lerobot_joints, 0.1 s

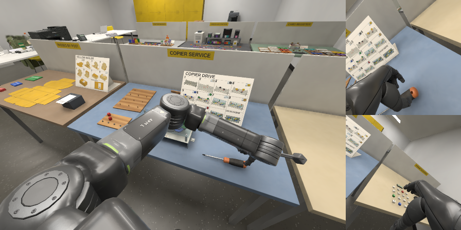R joints -31 64 47 131 58 -53 23, 406 -413 222, 42 2 -91, 91 4 42, 96, tips 15 -12 123, 21 106 124, 4 106 125, -13 107 122, -28 104 102. L joints 86 10 -100 88 47 -85 103, 523 -11 65, 0 0 -100, -95 -31 0, 26, tips 15 -18 124, 15 -75 126, 6 -44 74, -10 -40 66, -21 -39 59. Torso joints 288. Base. Head 37 38. Camera 82 49 588, 60 48 -64, 60 -80 -3
{"right_j1.pos": -31.4, "right_j2.pos": 63.8, "right_j3.pos": 46.7, "right_j4.pos": 131.5, "right_j5.pos": 57.9, "right_j6.pos": -52.8, "right_j7.pos": 22.9, "right_grip.pos": 100, "right_thumb_x.pos": 15.0, "right_thumb_y.pos": -12.1, "right_thumb_z.pos": 123.1, "right_index_x.pos": 21.1, "right_index_y.pos": 105.7, "right_index_z.pos": 124.2, "right_middle_x.pos": 4.0, "right_middle_y.pos": 106.3, "right_middle_z.pos": 125.3, "right_ring_x.pos": -12.5, "right_ring_y.pos": 106.7, "right_ring_z.pos": 121.6, "right_little_x.pos": -28.2, "right_little_y.pos": 104.4, "right_little_z.pos": 102.2, "left_j1.pos": 85.6, "left_j2.pos": 9.8, "left_j3.pos": -100.4, "left_j4.pos": 88.1, "left_j5.pos": 46.7, "left_j6.pos": -85.3, "left_j7.pos": 103.3, "left_grip.pos": 27, "left_thumb_x.pos": 15.1, "left_thumb_y.pos": -18.1, "left_thumb_z.pos": 124.4, "left_index_x.pos": 15.2, "left_index_y.pos": -75.3, "left_index_z.pos": 125.7, "left_middle_x.pos": 6.1, "left_middle_y.pos": -43.6, "left_middle_z.pos": 74.2, "left_ring_x.pos": -10.2, "left_ring_y.pos": -40.3, "left_ring_z.pos": 66.1, "left_little_x.pos": -21.3, "left_little_y.pos": -39.3, "left_little_z.pos": 59.2, "t1.pos": 287.8, "forward.pos": 0.0, "left.pos": 0.0, "turn_left.pos": 0.0, "pan.pos": 37.0, "tilt.pos": 37.9}

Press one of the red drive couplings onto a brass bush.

{"right_j1.pos": -31.4, "right_j2.pos": 63.8, "right_j3.pos": 46.7, "right_j4.pos": 131.5, "right_j5.pos": 57.9, "right_j6.pos": -52.8, "right_j7.pos": 22.9, "right_grip.pos": 100, "right_thumb_x.pos": 14.9, "right_thumb_y.pos": -12.0, "right_thumb_z.pos": 123.1, "right_index_x.pos": 21.1, "right_index_y.pos": 105.6, "right_index_z.pos": 124.3, "right_middle_x.pos": 3.9, "right_middle_y.pos": 106.3, "right_middle_z.pos": 125.3, "right_ring_x.pos": -12.6, "right_ring_y.pos": 106.7, "right_ring_z.pos": 121.6, "right_little_x.pos": -28.2, "right_little_y.pos": 104.3, "right_little_z.pos": 102.2, "left_j1.pos": 86.4, "left_j2.pos": 10.1, "left_j3.pos": -99.5, "left_j4.pos": 88.6, "left_j5.pos": 47.5, "left_j6.pos": -86.2, "left_j7.pos": 102.6, "left_grip.pos": 28, "left_thumb_x.pos": 15.0, "left_thumb_y.pos": -18.0, "left_thumb_z.pos": 124.4, "left_index_x.pos": 15.3, "left_index_y.pos": -75.2, "left_index_z.pos": 125.6, "left_middle_x.pos": 6.1, "left_middle_y.pos": -43.7, "left_middle_z.pos": 74.4, "left_ring_x.pos": -10.3, "left_ring_y.pos": -40.5, "left_ring_z.pos": 65.5, "left_little_x.pos": -21.0, "left_little_y.pos": -39.6, "left_little_z.pos": 59.1, "t1.pos": 287.7, "forward.pos": 0.1, "left.pos": 0.0, "turn_left.pos": 0.0, "pan.pos": 36.9, "tilt.pos": 38.0}
